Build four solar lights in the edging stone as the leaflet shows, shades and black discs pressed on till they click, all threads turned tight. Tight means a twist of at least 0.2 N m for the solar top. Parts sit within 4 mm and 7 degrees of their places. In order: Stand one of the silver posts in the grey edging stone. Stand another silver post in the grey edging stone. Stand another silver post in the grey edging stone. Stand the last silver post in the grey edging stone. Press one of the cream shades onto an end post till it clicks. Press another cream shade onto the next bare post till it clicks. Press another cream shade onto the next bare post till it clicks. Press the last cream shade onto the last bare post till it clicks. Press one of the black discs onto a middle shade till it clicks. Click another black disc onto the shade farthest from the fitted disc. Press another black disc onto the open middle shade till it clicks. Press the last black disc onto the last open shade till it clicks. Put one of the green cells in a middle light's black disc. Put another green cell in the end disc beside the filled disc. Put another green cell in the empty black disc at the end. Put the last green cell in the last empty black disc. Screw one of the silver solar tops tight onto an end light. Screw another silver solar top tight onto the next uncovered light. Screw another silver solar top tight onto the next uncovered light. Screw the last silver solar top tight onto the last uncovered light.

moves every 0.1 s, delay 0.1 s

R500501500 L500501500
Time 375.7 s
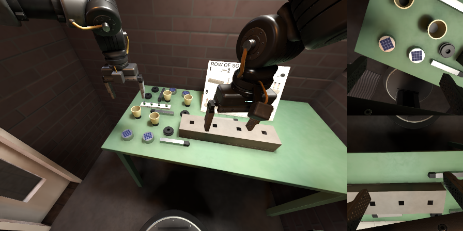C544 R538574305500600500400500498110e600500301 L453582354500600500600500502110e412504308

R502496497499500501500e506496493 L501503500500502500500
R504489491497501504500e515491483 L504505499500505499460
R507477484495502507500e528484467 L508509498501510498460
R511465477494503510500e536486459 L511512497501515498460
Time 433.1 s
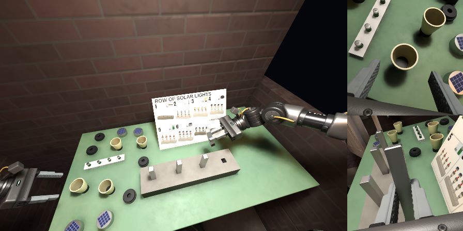C544 R545623330407529476476501597019e639573291 L386641288559577525538500408074e341547221

R535499473495501519500
R534504472496501519500
R526509476497501515500
R517512483498501511500
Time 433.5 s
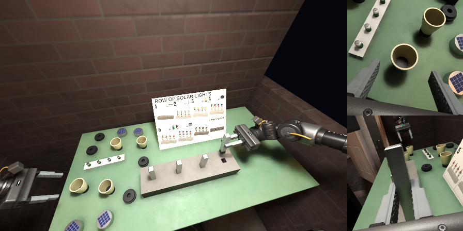C544 R557623321403506477477500597019e646579278 L386641288559577525538500408074e341547221

R507510491
R502505497499500502500
hold
R500501500
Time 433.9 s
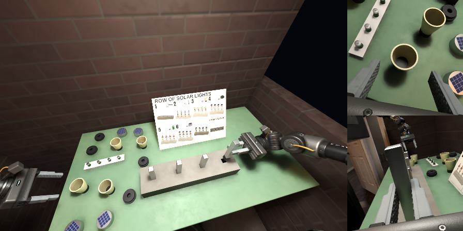C544 R560626317403499478478500597019e646582276 L386641288559577525539500408074e341547221

hold
R500503500
R499504500
R498506499
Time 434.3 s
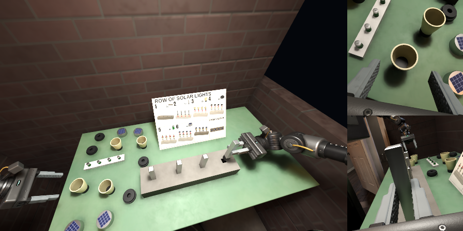C544 R560627317403499478478500597019e646582276 L386641288559577525539500408074e341547221

R498507499
R498507499
R499507500
R500507500
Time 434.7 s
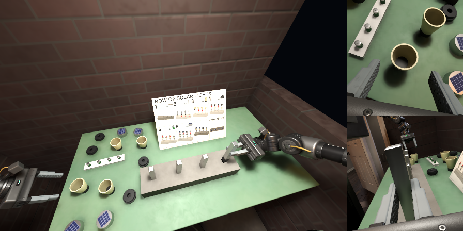C544 R559629317403499478478500597019e645583277 L386641288559577525538500408074e341547221

R500507500
R500507500
R500507500
R500507500
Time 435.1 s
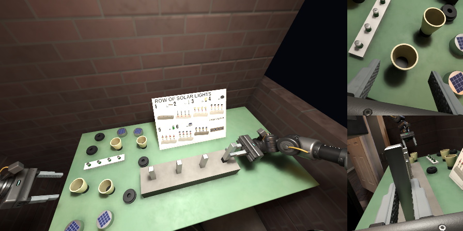C544 R559632317403499478478500597019e645584278 L386641288559577525539500408074e341547221

hold
hold
hold
R500508500
R500516500
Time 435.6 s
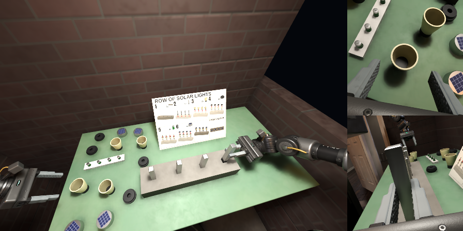C544 R559632317403499478478500597019e644585278 L386641288559577525539500408074e341547221

R500520500
R500519500
R500516500
R500513499
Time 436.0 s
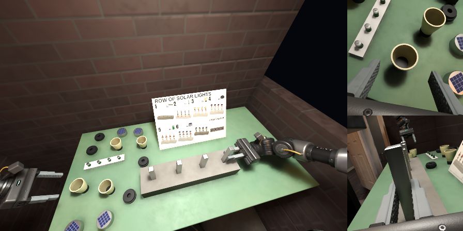C544 R559639317403499477477500597019e641589280 L386641288559577525539500408074e340547221

R500510500
R500509500
hold
R500503500
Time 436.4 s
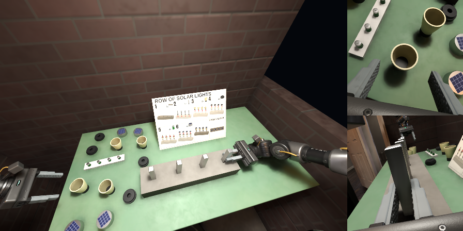C544 R559643317403499477477500597019e640590281 L386641288559577525539500408074e341547221

hold
hold
R500501500
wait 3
R500501500500500500516
hold
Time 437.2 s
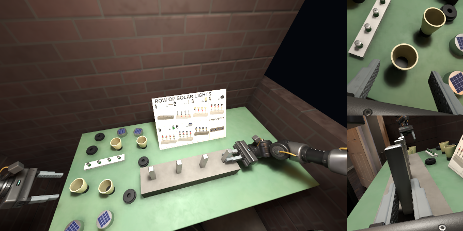C544 R559643317403499478478500597019e640590281 L386641288559577525538500408074e341547221

hold
hold
hold
hold
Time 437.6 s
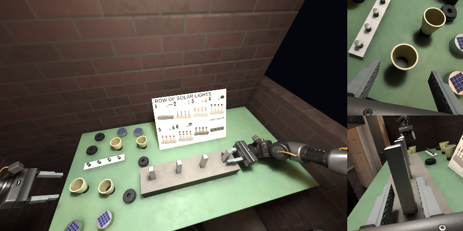C544 R559643317403499478478500597035e640590281 L386641288559577525538500408074e341547221

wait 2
R510501502 L506509502
R522502505501501499500 L512518505
R538503511503504495500 L518525508
R548503515505508491500 L519526508
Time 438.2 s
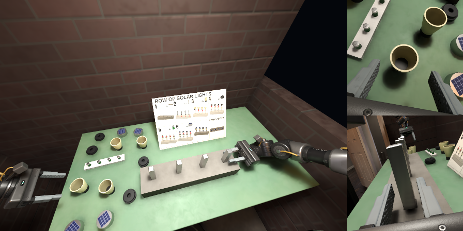C544 R567643319402502480480499598035e642588280 L390647289559577525538500408074e340551225

R554503517507511488500 L517523507
R556502518508512487500 L514520505
R556502518508512486500 L511515505
R554502518508511486500 L509512504
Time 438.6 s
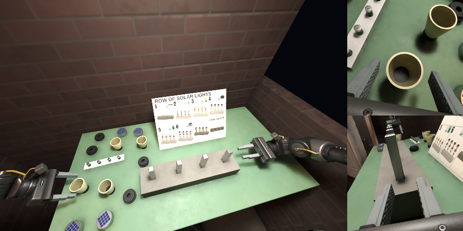C544 R586644326402517494492492599035e648579274 L396654292559577525538500408074e339558232

R544502515506509488500 L506507502
R532502511505507491500
R516501505
hold
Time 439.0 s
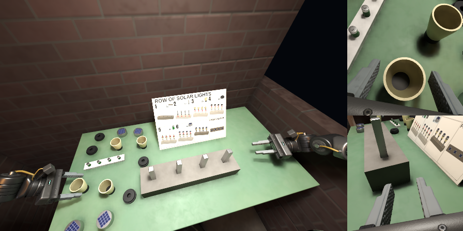C544 R602644331405532507502485599035e651574271 L398656292559577525539500408074e339559233

hold
L499502500500500500460
L500502500500500500460
R500501500 L500501500500500500460
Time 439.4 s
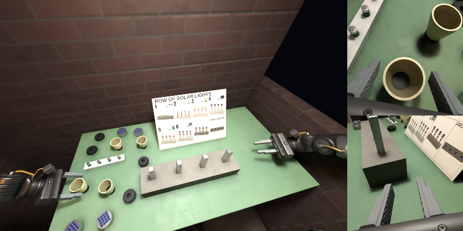C544 R603644331406532507503485599035e651574271 L398656292559577525539500408064e339559233

L500501500500500500460
L500501500500500500490
L500501500500500500490
L500501500500500500490
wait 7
L501491500500500498500
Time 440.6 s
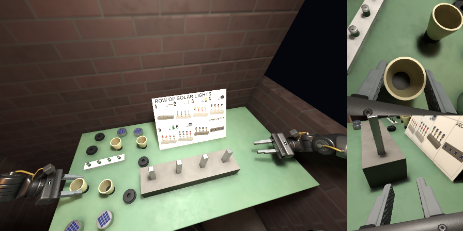C544 R603644331406532507503485599035e651574271 L398656292559577525539500408053e339559233

L504479502499500496500
L511464506498500491500
L519454510497500486500
L524448513496500482500
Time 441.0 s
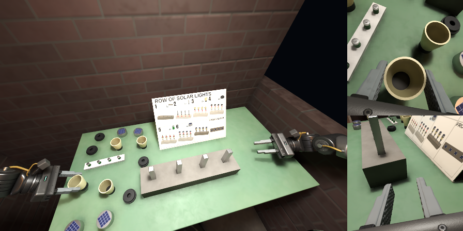C544 R603644331406532507503485599035e651574271 L402644294567570523539493408053e339556230

L526447514496501482500
L527447514495502483500
L527447514495502484500
L526447514495503485500
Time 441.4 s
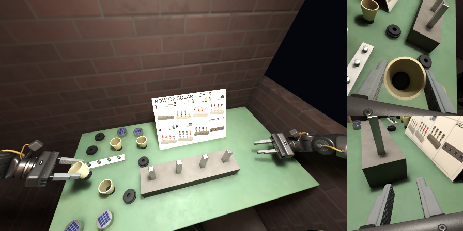C544 R603644331406532507503485599035e651574271 L412622300582555518534479408053e339555231

L526447513495504486500
L527447513494504486500
L526448513494504487500
L526448513493505488500
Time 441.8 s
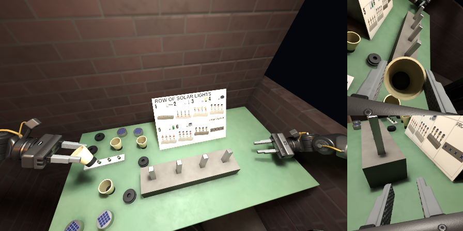C544 R603644331406532507503485599035e651574271 L424598306592538508523465409053e339557235

L525447513493506489500
L525447513493506490500
L525447512493506491500
L525448511493506491500e505505531
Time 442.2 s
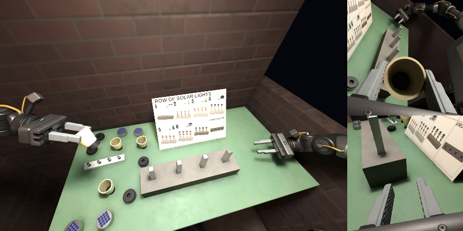C544 R603644331406532507503485599035e651574271 L432580310596528499512455412053e340560246

L525447511492506492500e506502535
L524447511492507493500
L524447510492507493500
L523447510491507493500
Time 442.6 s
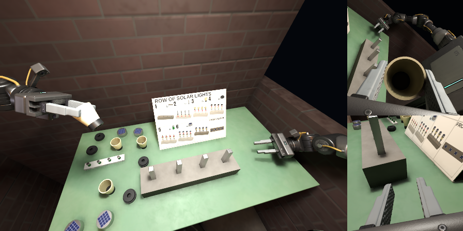C544 R602644331406532507503485599035e651574271 L443556314598517486497443418053e343561261

L522447509491507494500
L521447507491507495500
L520449505492506496500
L515458501493505497500
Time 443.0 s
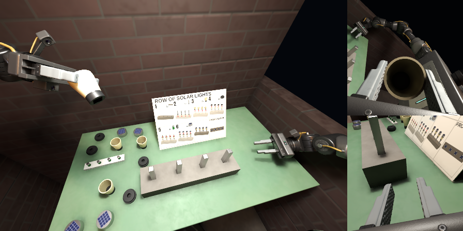C544 R603644331406532507503485599035e651574271 L450537317597509476488435425053e350560277

L509470499495504498500e510493518
L503484498
hold
hold
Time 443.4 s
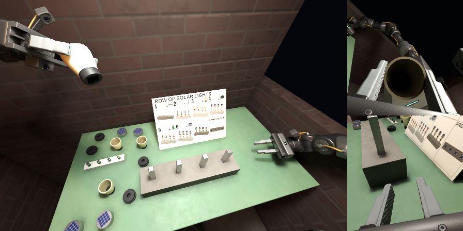C544 R603644331406532507503485599035e651574271 L453528317596507472484432428053e353558282

hold
hold
hold
L503510497502502501500
L506521495505503502500
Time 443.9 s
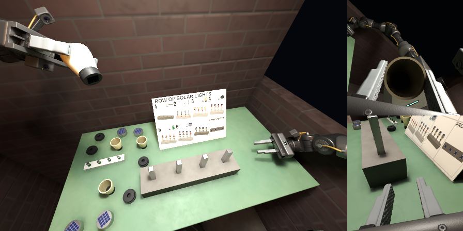C544 R602644331406532507503485599035e651574271 L453530316596507472484433428053e353559282

L510535491509506504500
L513545489513508506500
L515551486515509507500
L516552486516509507500
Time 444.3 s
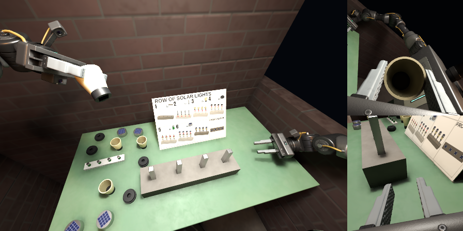C544 R603644331406532507503485599035e651574271 L457543313592516465481442421053e354559283

L515551486516509507500
L514550487516509507500e507492511
L514550488516509507500
L515548488516509507500
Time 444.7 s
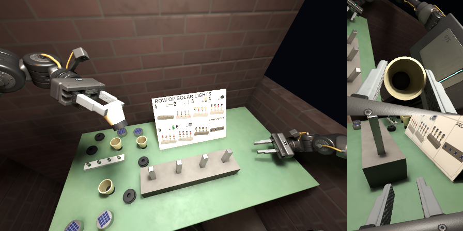C544 R603644331406532507503485599035e650574271 L463563308586532460475458413053e357557288

L515548489516509507500
L515548489516508507500
L514547489516508508500
R500501500 L514546489516508508500
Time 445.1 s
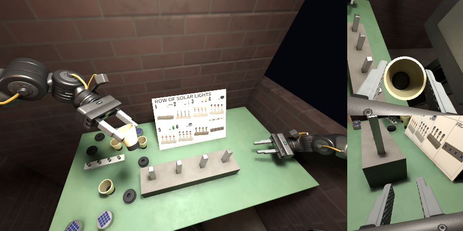C544 R602645331406532507503485599035e650574271 L469582303577549459467475409053e362558295

L515545489516508508500e519498520
L516545490516508509500
L517543490515508509500
L517541491514507509500
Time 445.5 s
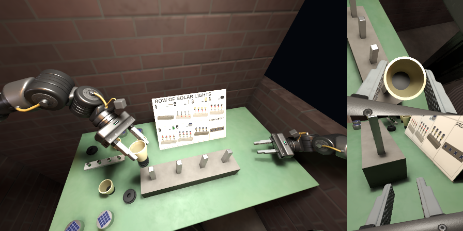C544 R603645331406532507503485599035e650574271 L476602298564567464457492410053e371558304

L512534494511506508500
L506525498508504506500
L502514500505502503500
hold
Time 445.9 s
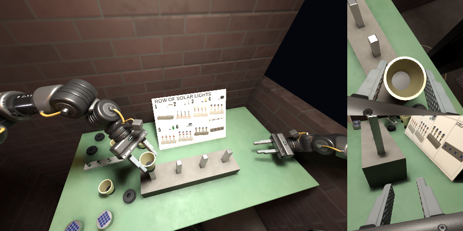C544 R602645331406532507503485599035e650574271 L480613297556576468452499412053e379560310

hold
hold
hold
L500502500
L499505500
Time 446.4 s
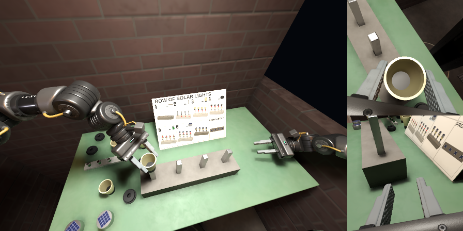C544 R603645331406532507503485599035e650574271 L480613297556577469452500412053e379560310

L499507500
L499507500
L500507500
L500507500
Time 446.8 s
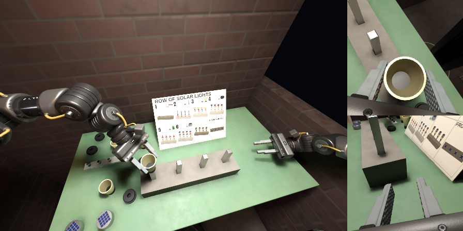C544 R603645331406532507503485599035e650574271 L480615297556577469452500412053e379562310

L500507500
L500507500
L500507500
L500507500
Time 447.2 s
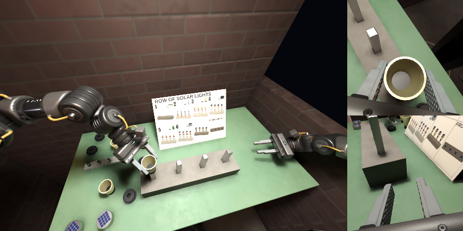C544 R603645331406532507503485599035e650574271 L480618297556577469452500412053e379564310

L500507500
L500507499
L500507499
L499509500
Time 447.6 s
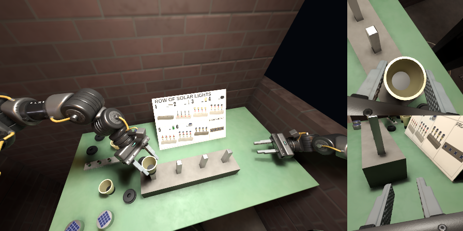C544 R603645331406532507503485599035e650574271 L480619297557576469452500412053e379565310

L499512500
L499514500
L500502501500500500500
hold
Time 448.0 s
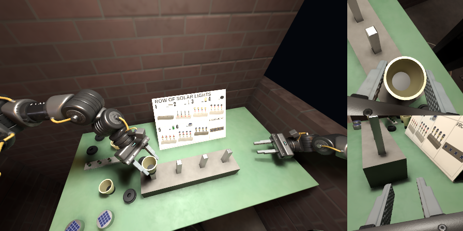C544 R603645331406532507503485599035e650574271 L480619298557576469452500412053e378566309

L500501500500500501500
L500501499500500501500
hold
hold
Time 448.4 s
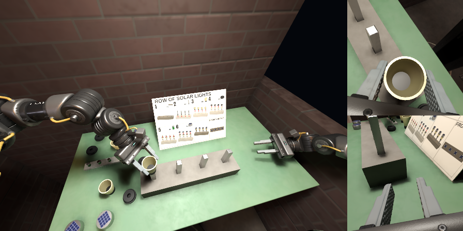C544 R603644331406532507503485599035e650574271 L480619297557576469452500412053e379565310

hold
L499501500500500500516
L499501499500500501500
hold
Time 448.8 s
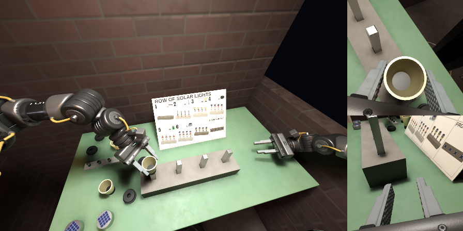C544 R603644331406532507503485599035e650574271 L480619297556577469452500412069e379565310

hold
hold
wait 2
L494494503
L487488507500500501505
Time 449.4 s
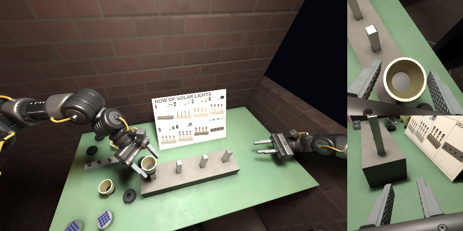C544 R603645331406532507503485599035e650574271 L479619297556577469452499412069e379564309

L476492517501499503500
L468502525501498504500
L462514532502497506500
L461522534503496506500
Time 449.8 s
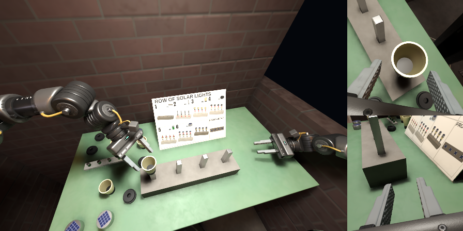C544 R602645331406532507503485599035e650574271 L469617305554579471453499411069e372561305

L460526536503496507500
L460525535503496507500
L459524535503496507500e493495495
L458522534503496507500
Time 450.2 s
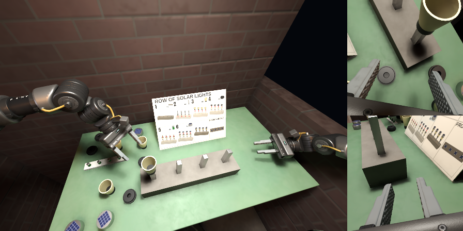C544 R603645331406532507503485599035e650574271 L452627320547585477459498409074e368561301

L456520534503496507500
L454518534504496507500
L454516533504496507500
L453514533503495507500
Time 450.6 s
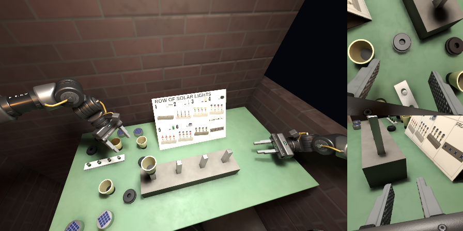C544 R603645331406532507503485599035e650574271 L434634334541590483464499407074e367560300

L453513532503495507500
L456512530503496507500e503491503
L466512523503497506500e503489504
L478512516502497504500e503493504
